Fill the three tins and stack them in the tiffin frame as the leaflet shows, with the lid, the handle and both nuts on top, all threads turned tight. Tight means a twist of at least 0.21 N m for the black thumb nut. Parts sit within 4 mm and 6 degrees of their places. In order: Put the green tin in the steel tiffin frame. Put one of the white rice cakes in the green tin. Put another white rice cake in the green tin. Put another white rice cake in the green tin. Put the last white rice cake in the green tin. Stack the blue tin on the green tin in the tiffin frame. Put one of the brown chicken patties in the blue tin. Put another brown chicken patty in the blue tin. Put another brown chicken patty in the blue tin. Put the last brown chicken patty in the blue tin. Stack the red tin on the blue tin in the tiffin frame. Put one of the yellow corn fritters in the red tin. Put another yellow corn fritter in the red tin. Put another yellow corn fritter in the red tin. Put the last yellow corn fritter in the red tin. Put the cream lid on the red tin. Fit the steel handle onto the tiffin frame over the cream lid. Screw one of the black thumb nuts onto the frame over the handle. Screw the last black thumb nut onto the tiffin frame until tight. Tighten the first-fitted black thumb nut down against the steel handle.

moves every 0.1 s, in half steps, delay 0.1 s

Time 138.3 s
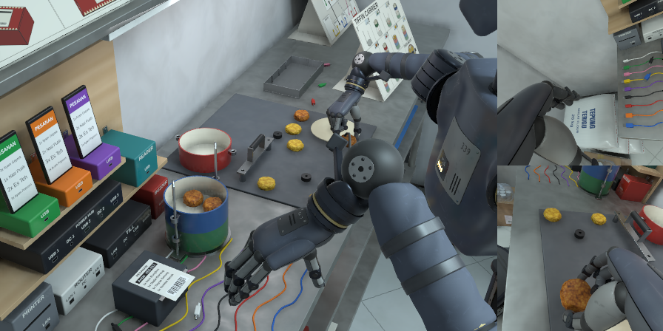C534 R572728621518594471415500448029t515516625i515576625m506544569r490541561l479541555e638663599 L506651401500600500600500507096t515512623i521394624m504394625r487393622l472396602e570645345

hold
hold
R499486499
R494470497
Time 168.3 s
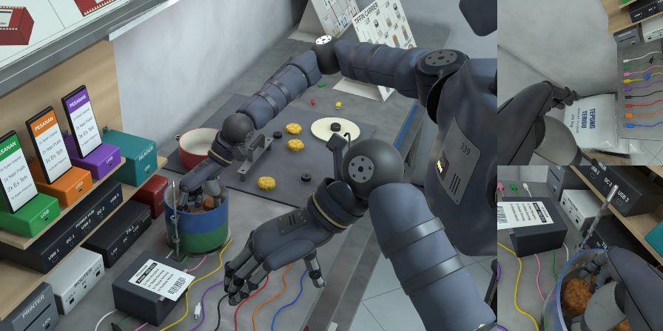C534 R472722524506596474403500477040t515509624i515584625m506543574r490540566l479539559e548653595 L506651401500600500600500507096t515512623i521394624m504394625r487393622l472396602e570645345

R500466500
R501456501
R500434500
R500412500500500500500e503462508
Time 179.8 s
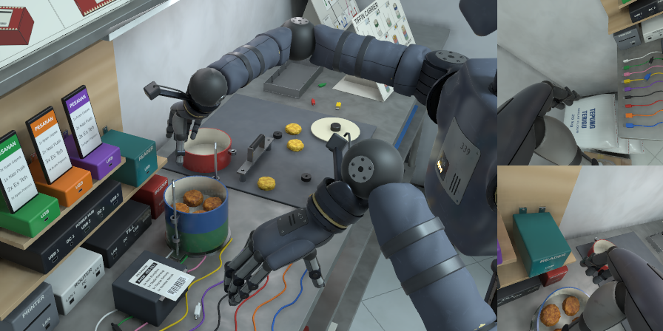C534 R459679531480598495476501597096t515489623i521605624m504601626r488597623l471593607e526633571 L506651401500600500600500507096t515512623i521394624m504394625r487393622l472396602e570645345

Rl501507496
Rt499506501i500498501m500498500r499500499l501497501
R503500508503500500500t499515501i500489501m500489500r500489499l500490505
R506500520504498499500t500515501i500489501m500488500r500489500l500488504e508494514
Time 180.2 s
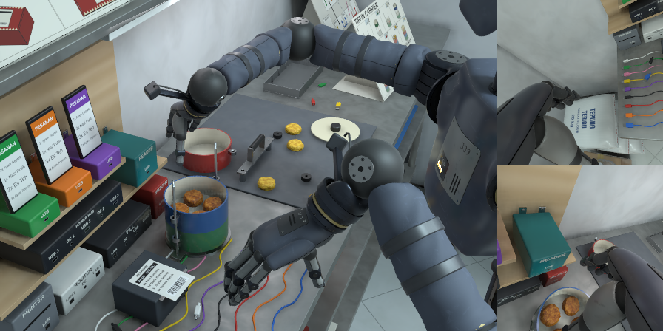C534 R459679531480598495476500597096t515492624i521604625m504604625r487603622l473598606e526633571 L506651400500600500600500507096t515512623i521394624m504394625r487393622l472396602e570645345

R510500541507498499500t500512500i500488500m500489500r500488500l500488502e515488524
R517500562511498497500t500512500i500489500m500488500r500488500l500488501
R521506578516496496500t500513500i500489500m500488500r500488500l500487500
R521512589517494497500t500512500i500489500m500488500r500488500l500489500
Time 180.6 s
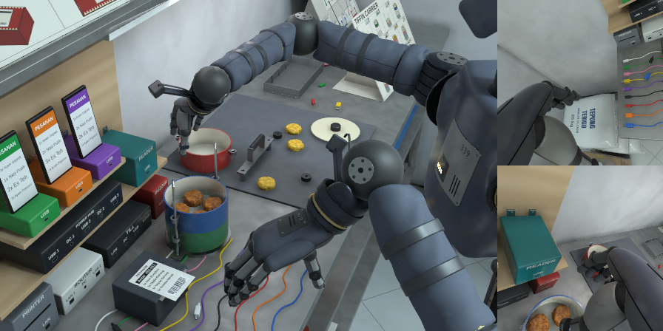C534 R462679542482598502475494596062t515510625i521587626m504588625r487586622l473581609e531631579 L506651400500600500600500507096t515512623i521394624m504394625r487393622l472396602e569646345

R522522591517494497500t500510500i500489500m500488500r500488500l500496500
R524528589518496499500t500508500i500488500m500488500r500489500l500497500
R522534585518496499500t500501500i500498500m500499500r500495500l500501500e537504540
R521540583517496497500t500499500i500498500m500498500l500499500
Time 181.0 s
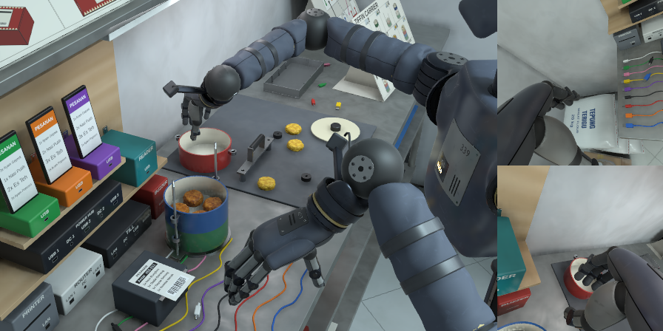C534 R467684562483598514470481594035t515522625i521572626m504573626r487572622l472573609e540633589 L506651401500600500600500507096t515512623i521394624m504394625r487393622l472396602e569646345

R520544582517498497500t500500499i500498500m500499500r500498500l500499500
R521552581517498497500t500504499i500495499m500496499
R521554578516496499500t500501500i500499500m500499500
R521558575516496499500t500503500i500498500m500499500
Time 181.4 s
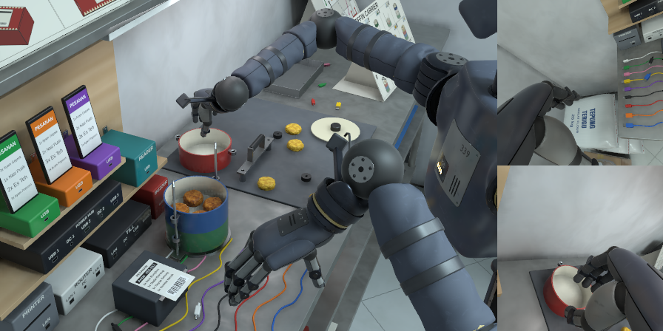C534 R472695580485595526468470590032t515523624i521570625m504571625r487570622l472572609e548638597 L506651400500600500600500507096t515512623i521394624m504394625r487393622l472396602e569646345

R518554567513498499500t500500501i500499500m500499500e521514516
R514548557511498500500t500502500i500498500
R510538541508498500500t500501500i499500500m500498500
R508526525507500499500t500501500m500499500
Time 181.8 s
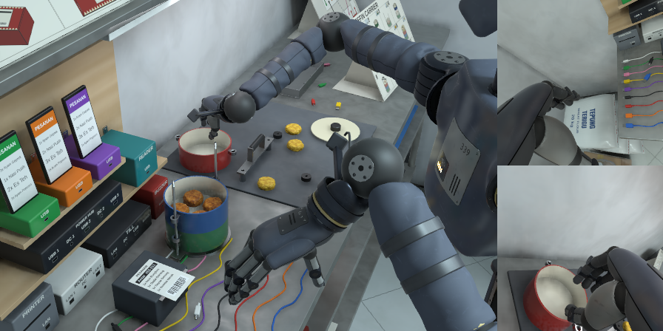C534 R475706595485593534465462586030t515524624i521569625m504570625r487570622l472572609e553641600 L506651401500600500600500507096t515512623i521394624m504394625r487393622l472396602e570645345

R504512513t500499500
R501504504t500499500i501500500
Ri501500500
R500500500
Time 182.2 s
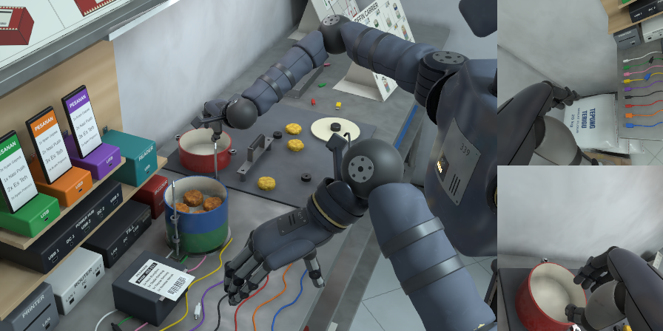C534 R476709597485592537465461585030t515524624i521569625m504570625r487570622l472572609e553641600 L506651400500600500600500507096t515512623i521394624m504394625r487393622l472396602e570645345

Rt500501500i500499500m500499500r500499500l500499500
R500512500t500504500i500497500
R500526500t500501500i500499500
R500550500
R500574500
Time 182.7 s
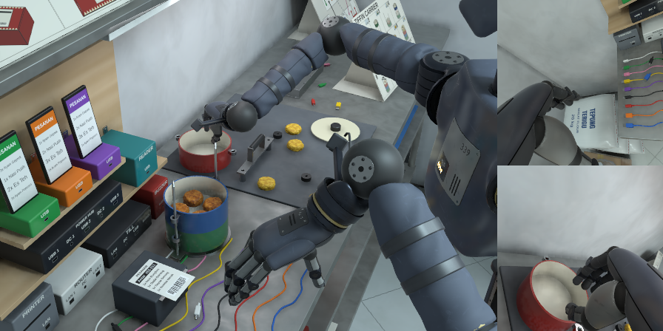C534 R476713597485592536465461585027t515526624i521567625m504569625r488569622l472571609e551644599 L506651401500600500600500507096t515512623i521394624m504394625r487393622l472396602e570645345

R500584500e477528480
R500578500499500501500e476524479
R500558500e483522483
R501538499e493520490
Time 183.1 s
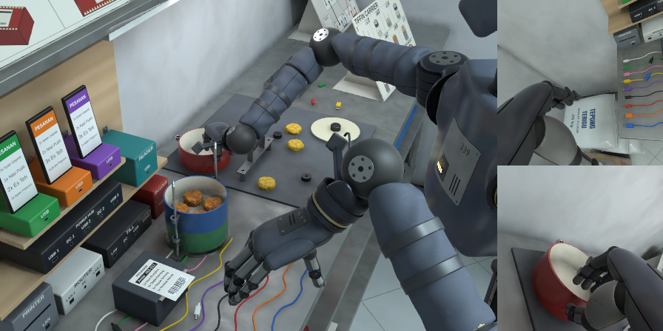C534 R476730597485592536465461585028t515525624i521568625m504569625r488569622l472571609e547650594 L506651401500600500600500507096t515512623i521394624m504394625r487393622l472396602e570645345

R501518499
hold
hold
Rt500505500i500495500m500495500r500495500
hold
